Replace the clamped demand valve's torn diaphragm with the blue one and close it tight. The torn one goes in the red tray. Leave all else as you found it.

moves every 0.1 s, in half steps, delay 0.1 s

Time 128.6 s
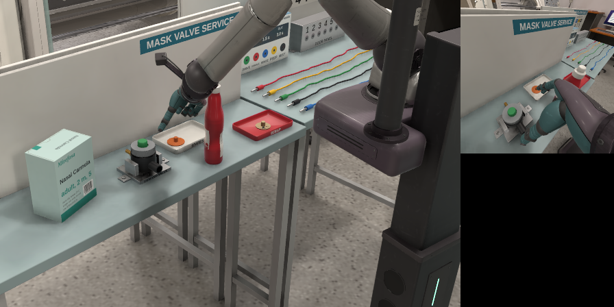C530 R467677610451586511524501597096t515487623i524605624m507606626r490540566l479539560e536567542

hold
hold
hold
hold
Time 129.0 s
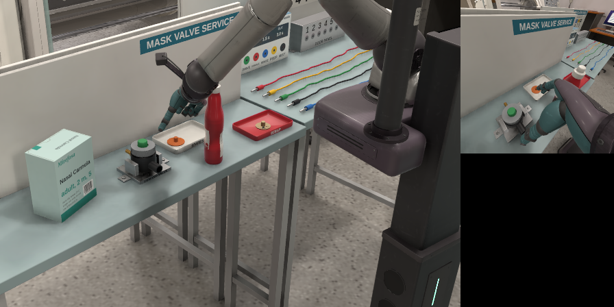C530 R467677610451586511524501597096t515487623i524605624m507606626r490540566l479539560e536567542

hold
hold
hold
hold
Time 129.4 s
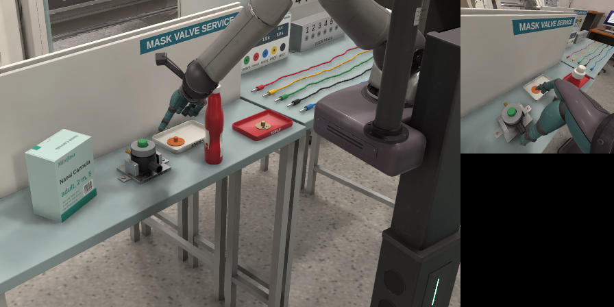C530 R467677610451586511524501597096t515487623i524605624m507606626r490540566l479539560e536567542

done
